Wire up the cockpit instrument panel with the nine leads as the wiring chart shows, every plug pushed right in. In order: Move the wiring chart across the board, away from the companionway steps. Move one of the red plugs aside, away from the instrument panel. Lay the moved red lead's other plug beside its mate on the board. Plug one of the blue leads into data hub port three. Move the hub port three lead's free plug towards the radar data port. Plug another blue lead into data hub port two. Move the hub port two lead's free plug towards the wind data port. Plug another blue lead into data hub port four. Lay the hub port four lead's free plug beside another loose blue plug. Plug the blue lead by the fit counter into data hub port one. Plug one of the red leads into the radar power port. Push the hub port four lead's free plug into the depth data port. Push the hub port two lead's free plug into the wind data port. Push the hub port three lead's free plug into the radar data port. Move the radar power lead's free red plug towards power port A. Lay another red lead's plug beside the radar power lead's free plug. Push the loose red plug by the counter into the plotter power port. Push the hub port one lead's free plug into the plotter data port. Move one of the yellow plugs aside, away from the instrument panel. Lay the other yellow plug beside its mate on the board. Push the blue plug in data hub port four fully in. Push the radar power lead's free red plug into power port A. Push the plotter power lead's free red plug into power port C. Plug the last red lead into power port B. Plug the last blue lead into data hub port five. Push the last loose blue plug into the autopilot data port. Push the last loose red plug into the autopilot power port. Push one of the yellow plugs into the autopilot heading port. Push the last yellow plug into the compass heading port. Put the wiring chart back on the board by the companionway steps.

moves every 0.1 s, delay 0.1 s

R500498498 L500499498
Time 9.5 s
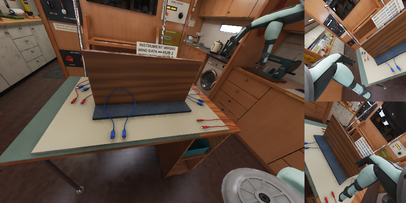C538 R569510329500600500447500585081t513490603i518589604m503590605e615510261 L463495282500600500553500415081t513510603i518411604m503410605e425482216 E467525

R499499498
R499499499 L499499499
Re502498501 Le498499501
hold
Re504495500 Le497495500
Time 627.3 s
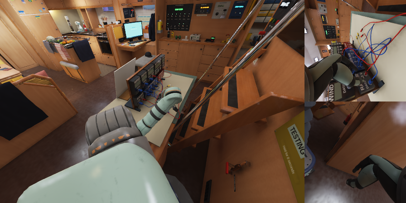C543 R565720168500600500579500561013t513522605i513557605m506537562e517613132 L503615373437575521469500405013t513479605i513443605m505463562e469623315 E562542

L468525480500495501500e460500476
L476518485
L484511491499498500500
L493505496
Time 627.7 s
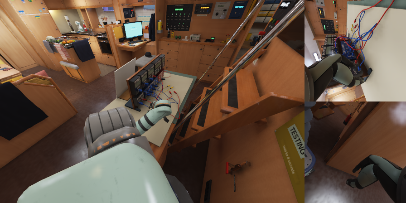C543 R566720168500600500579500561013t513522605i513557605m506537562e518613132 L490626365435574518474500403013t513479605i513443605m505463562e452623305 E562542

hold
hold
hold
hold
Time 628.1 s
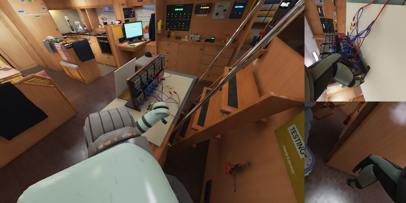C543 R566720168500600500579500561013t513522605i513557605m506537562e518613132 L487628363435574517475500403013t513479605i513443605m505463562e450623303 E562542

L500499500
L500500500
L500500501
hold
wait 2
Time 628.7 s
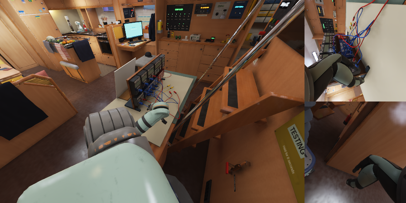C543 R566720168500600500579500561013t513522605i513557605m506537562e518613132 L487628364435574517475500403013t513479605i513443605m505463562e450623303 E562542

B496501500
B485503500
B470506500
B458509500
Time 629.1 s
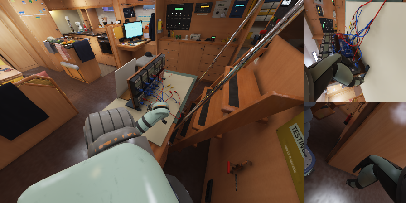C543 R564720167499600500579501561013t513522605i513557605m506537562e516613131 L486628363434574516475499403013t513478605i513443605m505463562e448623303 E562542

B451510500
B450510501
B456509501
B467507500
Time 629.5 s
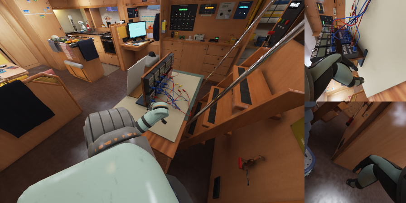C543 R567719168500600500579500561013t513522605i513557605m506537562e522613133 L488628364436575517475500403013t513479605i513443605m505463562e454623304 E562542

B482504500
B494503500
B497505500
B494510500
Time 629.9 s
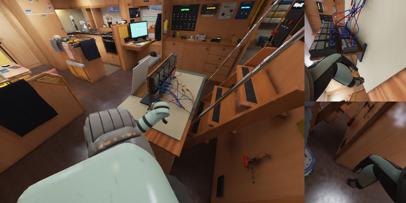C543 R566720169500600500579500561013t513522605i513557605m506537562e519614132 L488628364435574517475500403013t513479605i513443605m505463562e451623304 E562542

B489517499
B485522499
B482527500
B479532500
